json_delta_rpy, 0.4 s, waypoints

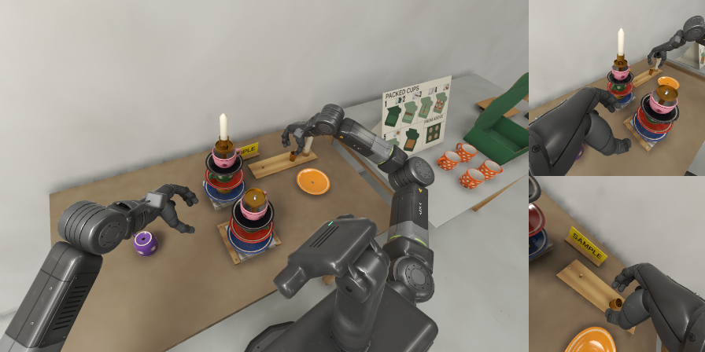R 632 -329 134, -1 0 -100, 100 0 -1, 40, tips 15 20 124, 24 74 125, 6 75 125, -10 40 66, -21 39 60. L 489 123 252, -26 -51 -82, -89 45 0, 60, tips 15 -9 124, 24 -84 126, 7 -84 125, -10 -41 66, -21 -39 59. Base. Camera 158 210 786, 48 -43 -76, -57 -81 10

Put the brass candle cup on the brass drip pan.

{"right": {"position": {"x": 31.8, "y": -53.6, "z": -49.6}, "rotation": {"roll": 0.0, "pitch": -0.5, "yaw": -1.6}, "thumb": {"thumb_x": -0.2, "thumb_y": -0.2, "thumb_z": 0.0}, "index": {"index_x": 0.0, "index_y": 0.1, "index_z": 0.0}, "middle": {"middle_x": 0.0, "middle_y": 0.1, "middle_z": 0.0}, "ring": {"ring_x": -0.1, "ring_y": 0.2, "ring_z": -0.2}, "little": {"little_x": 0.2, "little_y": 0.0, "little_z": 0.1}}, "left": {"position": {"x": 0.2, "y": 7.0, "z": 0.2}, "rotation": {"roll": 0.0, "pitch": 0.0, "yaw": -2.8}, "thumb": {"thumb_x": 0.2, "thumb_y": 0.6, "thumb_z": 0.0}, "index": {"index_x": 0.0, "index_y": 0.6, "index_z": 0.0}, "middle": {"middle_x": 0.0, "middle_y": 0.4, "middle_z": 0.0}, "ring": {"ring_x": 0.0, "ring_y": 0.0, "ring_z": 0.1}, "little": {"little_x": 0.5, "little_y": 0.8, "little_z": -0.6}}, "base": {"forward": 0.1, "left": 0.2, "turn_left": 0.0}}
